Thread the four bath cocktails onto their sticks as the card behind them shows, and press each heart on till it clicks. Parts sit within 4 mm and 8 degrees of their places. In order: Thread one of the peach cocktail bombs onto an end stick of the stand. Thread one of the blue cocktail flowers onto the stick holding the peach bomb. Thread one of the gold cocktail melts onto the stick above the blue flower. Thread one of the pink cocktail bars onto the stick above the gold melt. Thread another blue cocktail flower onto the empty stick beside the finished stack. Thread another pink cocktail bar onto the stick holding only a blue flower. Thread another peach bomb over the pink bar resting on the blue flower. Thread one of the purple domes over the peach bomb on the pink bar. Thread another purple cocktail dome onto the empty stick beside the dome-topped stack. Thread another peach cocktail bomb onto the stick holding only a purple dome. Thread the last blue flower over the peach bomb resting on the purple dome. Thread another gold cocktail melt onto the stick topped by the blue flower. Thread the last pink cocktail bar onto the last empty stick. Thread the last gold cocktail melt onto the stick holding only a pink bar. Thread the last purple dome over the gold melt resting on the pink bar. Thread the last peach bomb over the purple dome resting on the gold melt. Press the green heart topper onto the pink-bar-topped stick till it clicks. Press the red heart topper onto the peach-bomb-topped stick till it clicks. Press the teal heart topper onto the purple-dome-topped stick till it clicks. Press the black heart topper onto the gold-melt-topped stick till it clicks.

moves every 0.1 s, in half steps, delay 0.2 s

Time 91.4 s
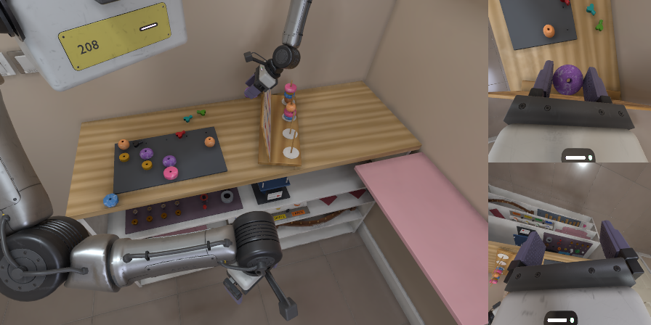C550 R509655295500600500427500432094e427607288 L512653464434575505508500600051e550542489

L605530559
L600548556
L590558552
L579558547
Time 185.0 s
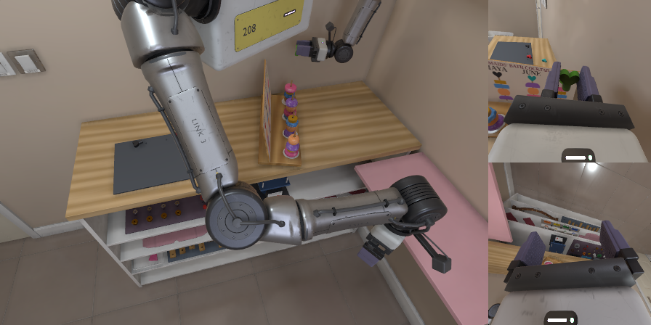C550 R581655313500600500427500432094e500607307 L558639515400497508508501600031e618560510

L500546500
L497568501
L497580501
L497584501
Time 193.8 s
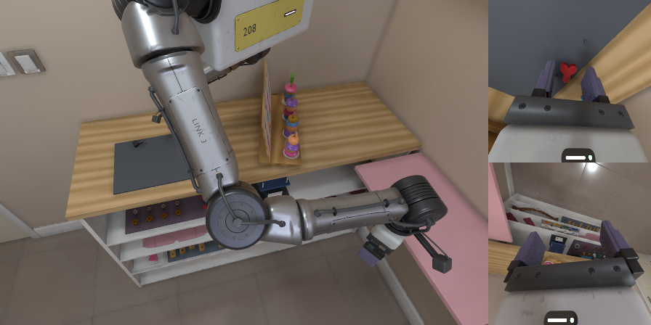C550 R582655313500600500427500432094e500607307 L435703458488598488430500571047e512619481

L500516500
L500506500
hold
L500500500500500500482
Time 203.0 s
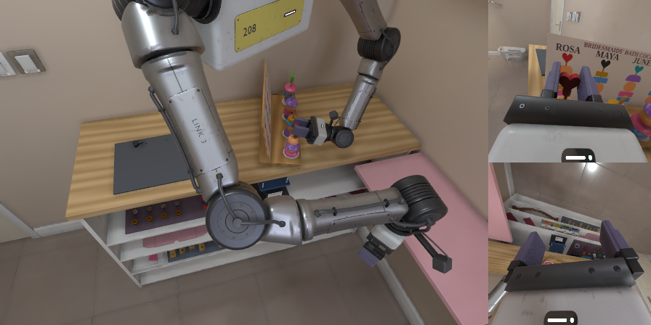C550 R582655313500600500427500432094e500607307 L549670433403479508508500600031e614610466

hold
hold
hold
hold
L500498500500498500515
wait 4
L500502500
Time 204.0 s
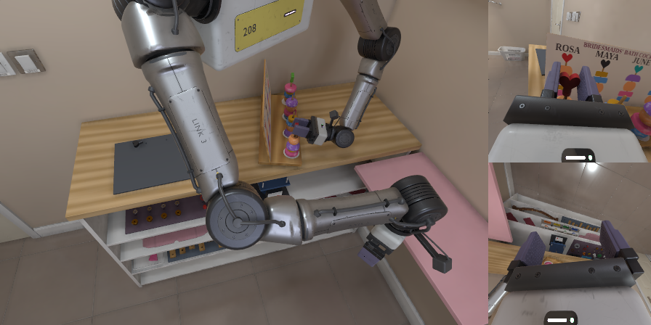C550 R582655313500600500427500432094e500607307 L550670433403479508508500600031e614610466

hold
hold
hold
hold
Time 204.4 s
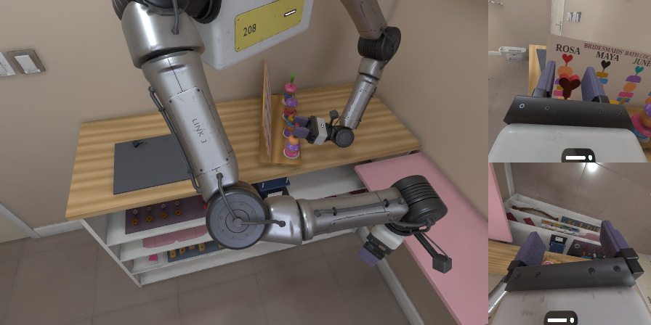C550 R582655313500600500427500432094e500607307 L549670433402479508508500600046e614610467

hold
L500502500
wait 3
Le506496492
Le515492479
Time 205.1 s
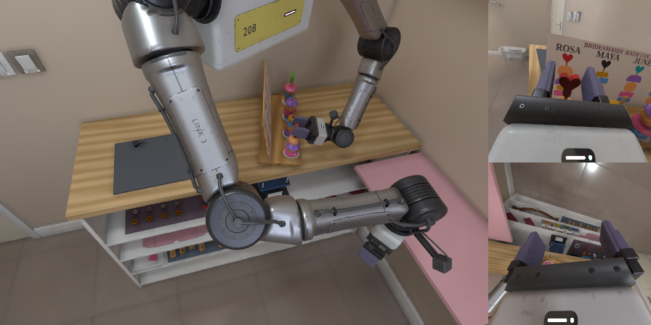C550 R582655313500600500427500432094e500607307 L549670433402479508508500600046e614610466

Le520490467
Le520488463
Le520488460
Le518488459
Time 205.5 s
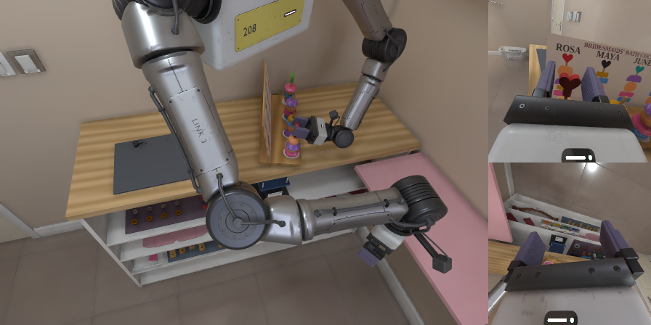C550 R582655313500600500427500432094e500607307 L549670433402479507508500600046e617609463

Le515490460
Le512492465
hold
hold
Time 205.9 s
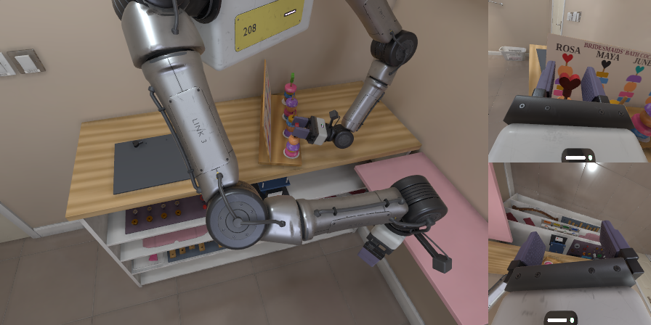C550 R582655313500600500427500432094e500607307 L549670433402479507508500600046e620606454

hold
L530500499e503496514
L554496498501498498500e506488533
L540464505500494490500e520462570
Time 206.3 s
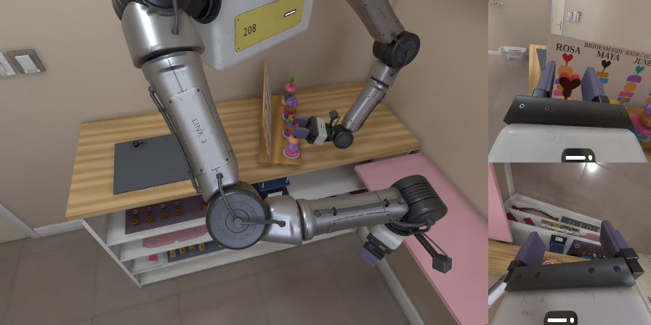C550 R582655313500600500427500432094e500607307 L550670433403479508508500600046e621606452

L499430516500492483500e528440604
L451428529500486471500e522432614
L414444538500480461500
L390458544502478455500
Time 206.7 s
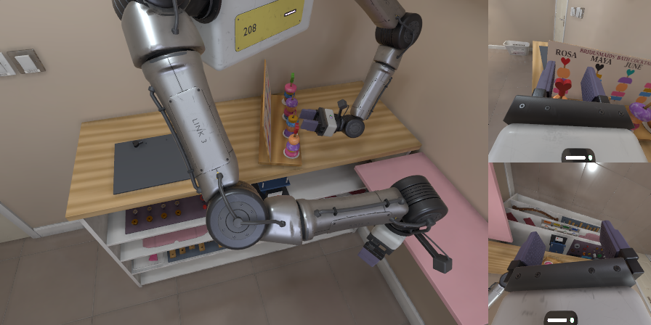C550 R582655313500600500427500432094e500607307 L554661435401489503503500600046e625599465

L386470546503478453500
L393480543505478457500
L401486539505478460500e501500498
L409494535508480464500e511526445
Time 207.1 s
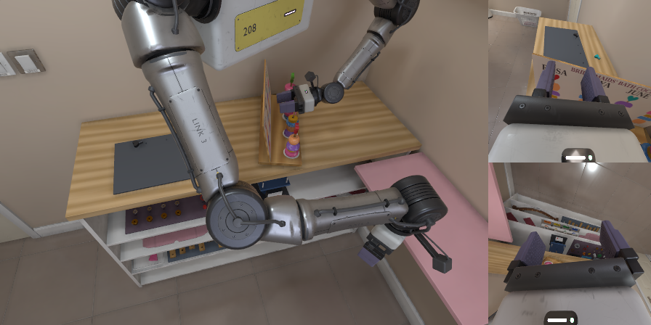C550 R582655313500600500427500432094e500607307 L532653444403521488488500599046e625588483

L422502529507482468500e507552408
L429510529506484470500e484566424
L428522538510484468500e453574470
L414538545513482463500e416588513
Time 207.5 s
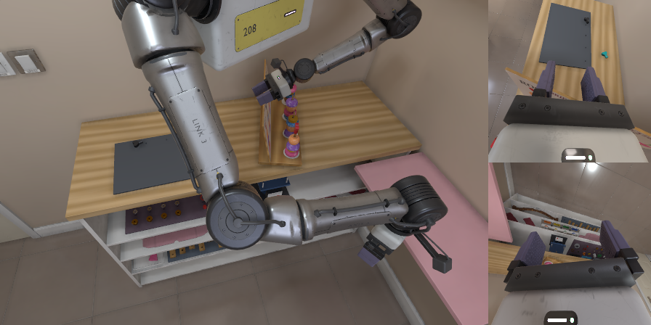C550 R582655313500600500427500432094e500607307 L514652450414545476473500596046e626593475

L402554547515480460500e386598529
L398560547517480458500
L401562546518478459500
L401564549520478460500
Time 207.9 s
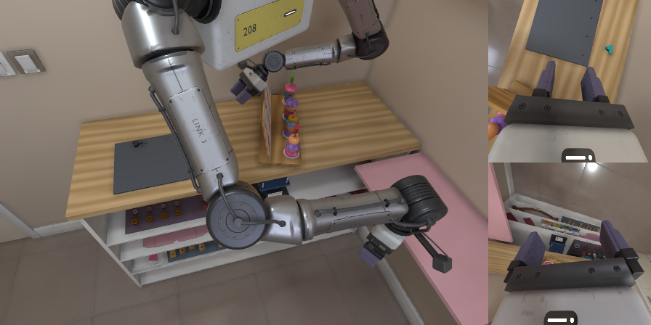C550 R582655313500600500427500432094e500607307 L495661460433568471460500592046e610611474

L401564549522478461500
L400562548523478463500e334516569
L399560549526478462500e328490581
L400558558528478463500
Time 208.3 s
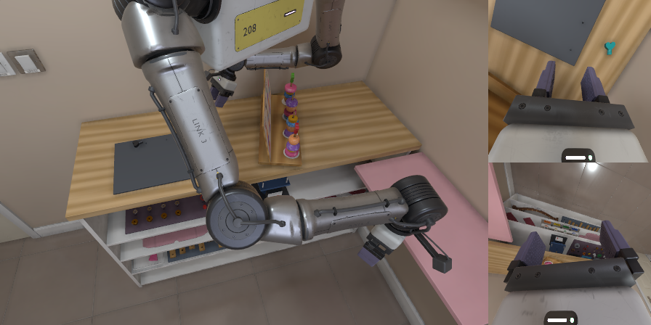C550 R582655313500600500427500432094e500607307 L473675469460588474446500584046e578625482

L401558553528478466500
L405558547526480469500
L416554545525482474500
L440548534520488482500
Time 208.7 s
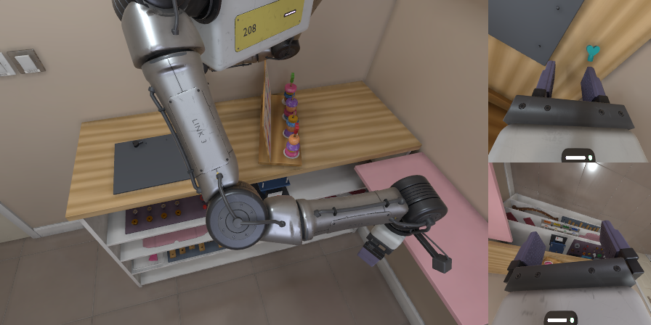C550 R582655313500600500427500432094e500607307 L452688480487599488433500574046e541622493

L468540519512494489500e426478481
L489524509506498495500
hold
hold
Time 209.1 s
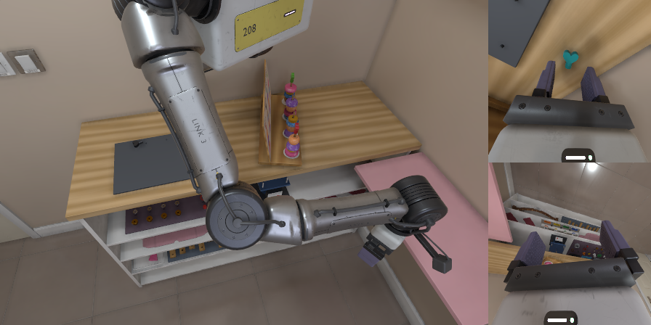C550 R582654313500600500427500432094e500607307 L441697486500600500427500569046e516617489

hold
hold
L501526498500502500500
L499550497500504500500
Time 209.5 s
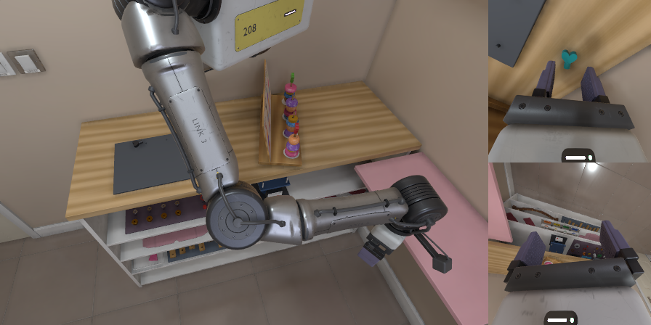C550 R582655313500600500427500432094e500607307 L441697487500600500427500569046e514616488

L501560496500504500500
L499554497
L500540500
L500524500
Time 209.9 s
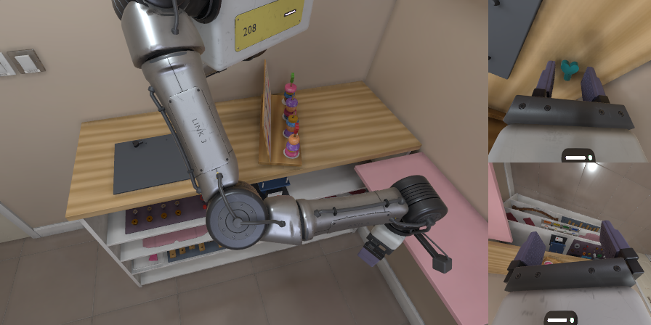C550 R582655313500600500427500432094e500607307 L441707486501600500429500570046e510617484

hold
hold
hold
L500500500500500500482
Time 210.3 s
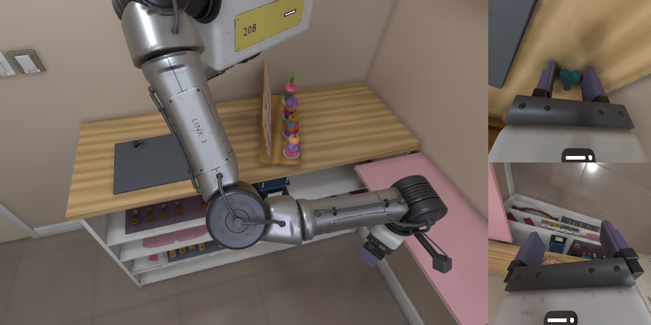C550 R582655313500600500427500432094e500607307 L441711486500600500429500570046e505616479

hold
hold
hold
hold
hold
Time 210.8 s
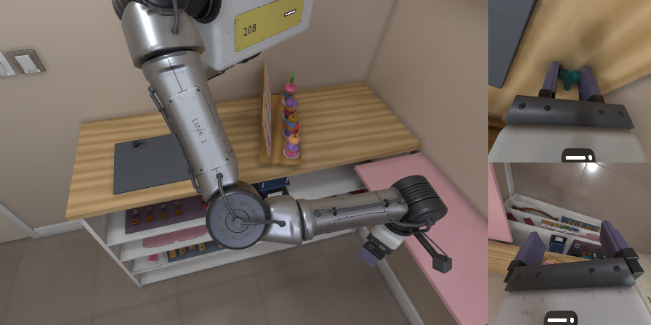C550 R582655313500600500427500432094e500607307 L441711486500600500429500570032e506616479

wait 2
L502472501499500502500
L509444501496502502500e561512549
L532436503492508509500e595518560
L553440497485512514500e618518558
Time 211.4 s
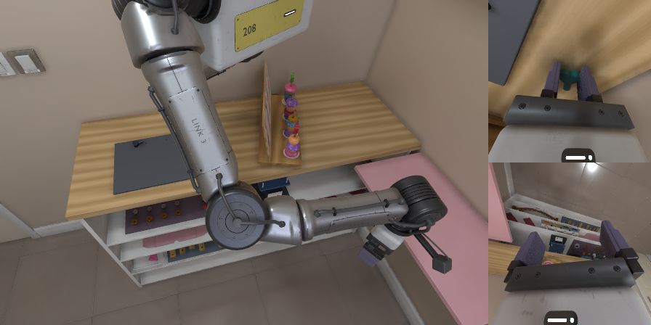C550 R581655313500600500427500432094e500607307 L441707486500600500429500570031e508617481

L571440495482514519500e634514555
L584432497478518526500e653508549
L597428496474520531500
L604424496475522534500
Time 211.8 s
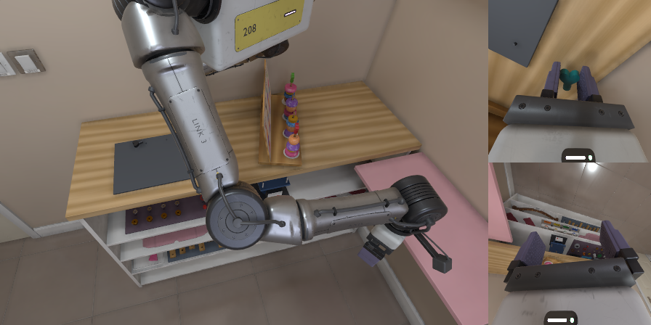C550 R582655313500600500427500432094e500607307 L452694486488599490436499576031e531620493

L603424498476522535500
L602422497478522536500e666460509
L602422499480522537500e659442509
L602422499478522539500e649416519
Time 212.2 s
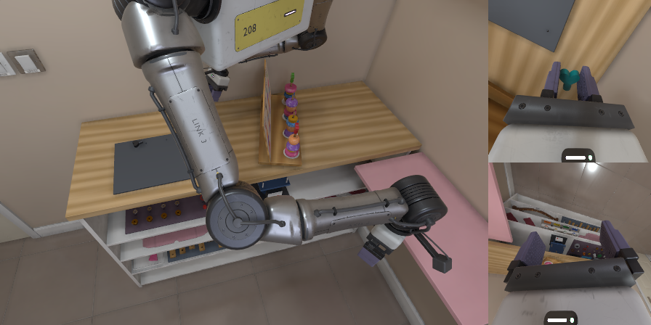C550 R582655313500600500427500432094e500607307 L474678485462590478449499586031e566617501

L604422501480522540500e638398517
L605424502482524541500
L605432499485522540500
L594444501488520538500
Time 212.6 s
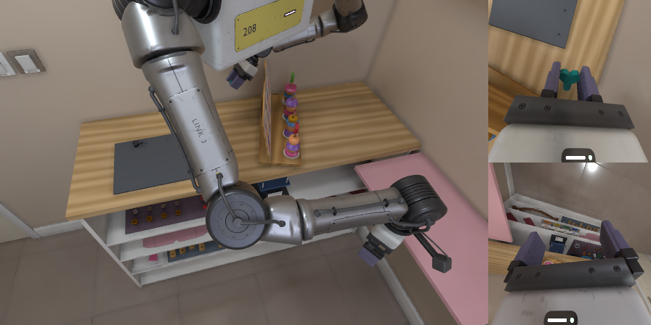C550 R582655314500600500427500432094e500607307 L495661485435572475463500593031e597601504

L583454503491518535500
L584468504494520534490
L599488507493524539500
L611512503492524543500
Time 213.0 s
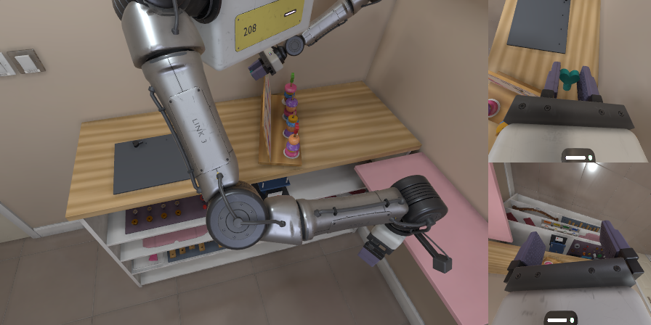C550 R582655313500600500427500432094e500607307 L514650486416550480477500597031e614577508

L614536503494524547500
L611550503497522544500
L607556500499522540500e506570453
L595554502500520536500
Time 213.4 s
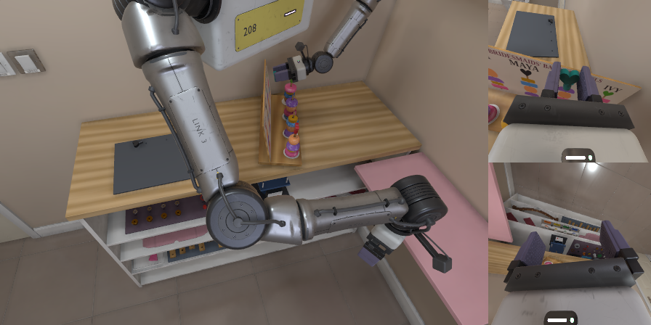C550 R582655314500600500427500432094e500607307 L537654487402521495495500600031e617571507

L568552500501514527500
L538544502501508516500
L513526502
hold
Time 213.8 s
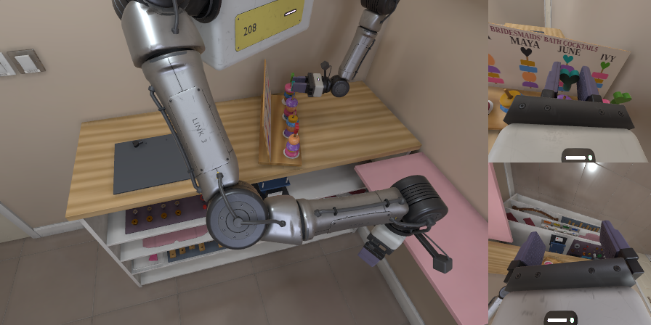C550 R582655313500600500427500432094e500607307 L555664488400498506506500600031e617585498

hold
hold
hold
L501506498499500502500
L499510497498500503500
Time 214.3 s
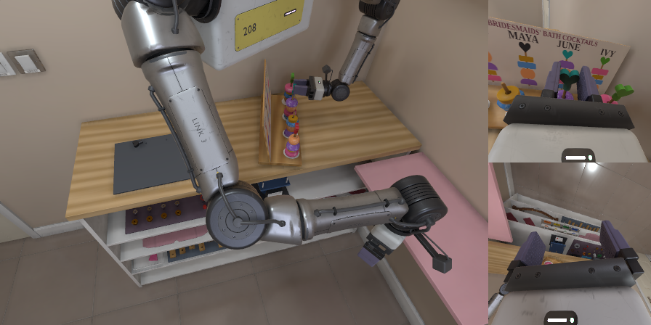C550 R582655313500600500427500432094e500607307 L556667488400497507507500600031e617588496

L499512497
L500512500
L500510500
L498510499
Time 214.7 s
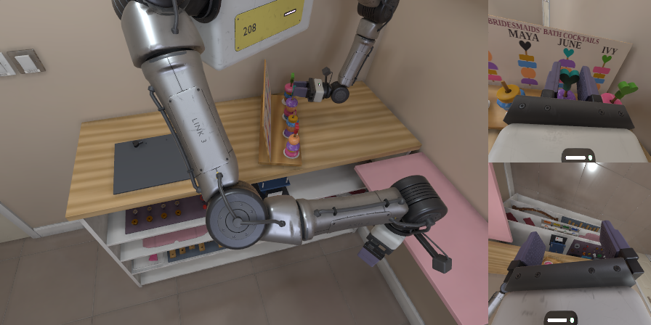C550 R582655313500600500427500432094e500607307 L556669487400496507507501600031e616590495

L500508500
L500504500
hold
hold
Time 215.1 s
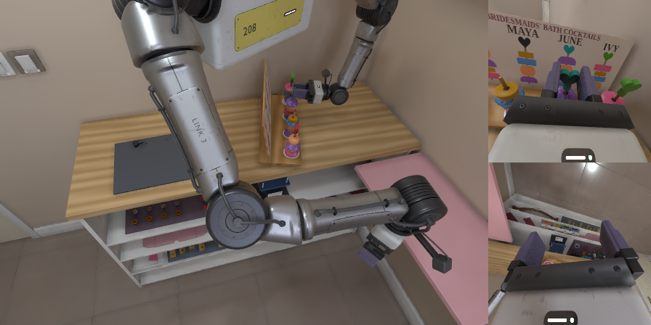C550 R582655313500600500427500432094e500607307 L556670487400496507507501600031e615592495

L500506500
L499510502
L499512502
L499516502
hold
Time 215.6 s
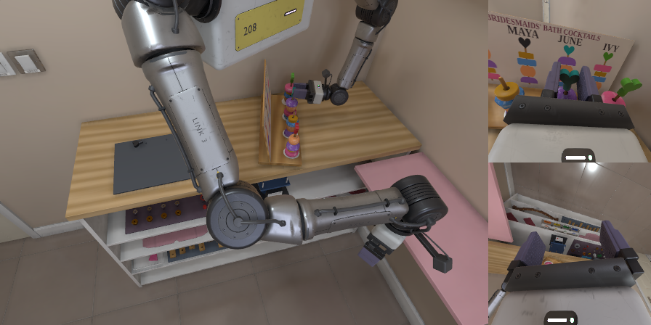C550 R582655313500600500427500432094e500607307 L556670487400494507507501600031e615593494

hold
hold
L500510500
L500504500
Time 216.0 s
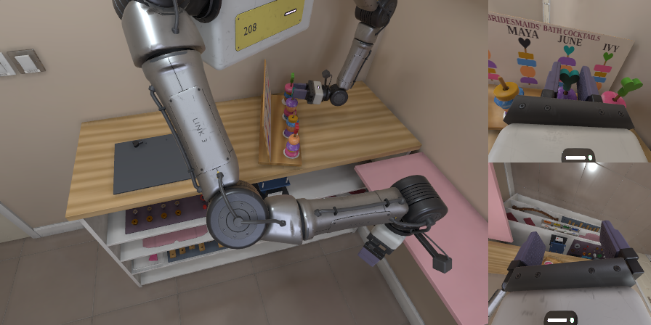C550 R582655314500600500427500432094e500607307 L556671488400493507507501600031e614594494

L500502500
L500498500
hold
hold
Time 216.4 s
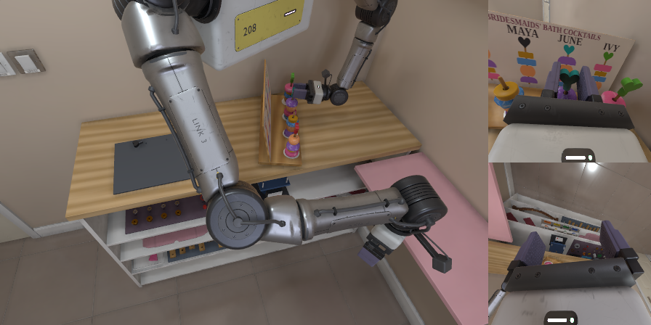C550 R582655313500600500427500432094e500607307 L556671488400495507507501600031e614593494

hold
hold
L500500500500500500516
hold
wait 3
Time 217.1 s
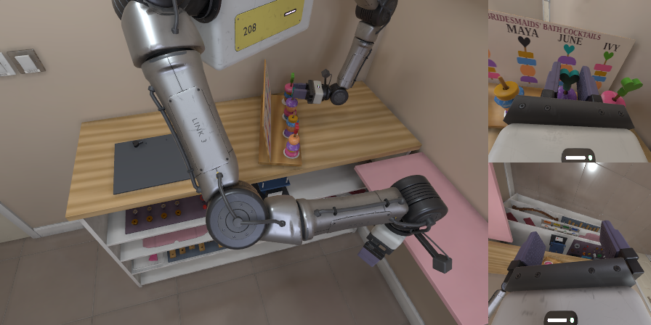C550 R582655313500600500427500432094e500607307 L556671488400496507507501600031e615593495

hold
hold
hold
L523498499
L544492496
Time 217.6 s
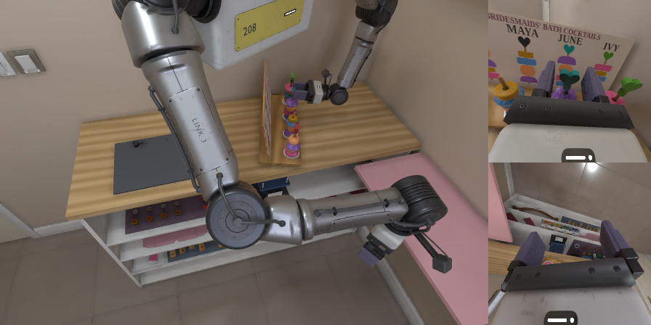C550 R582655313500600500427500432094e500607307 L556671488400496507507501600047e615593495

L557476495
L553462497
L537456499
L517460500
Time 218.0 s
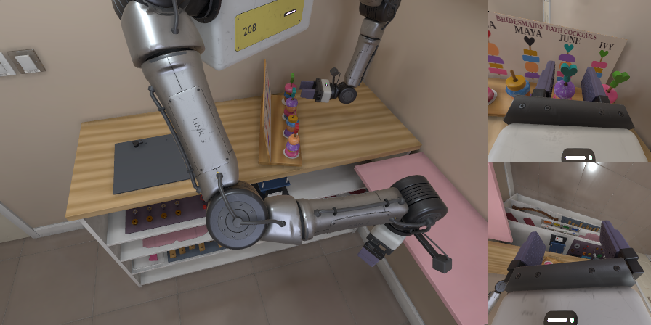C550 R582655313500600500427500432094e500607307 L565667487400496507507501600047e617590495

L504476501
L500492500
hold
hold
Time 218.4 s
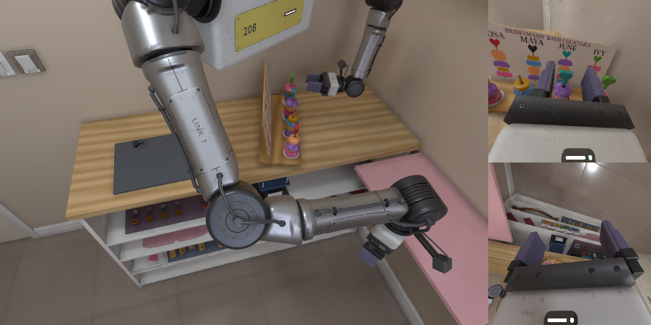C550 R582655313500600500427500432094e500607307 L568661487400496507507501600047e620582498

L500500500
R500492500e500492500 L500492500e505490496
R500476500e500478500 L500476500e505476496
R501460498e500462500 L502460501e503460499
R500450500e501454498 L500450500e501450503
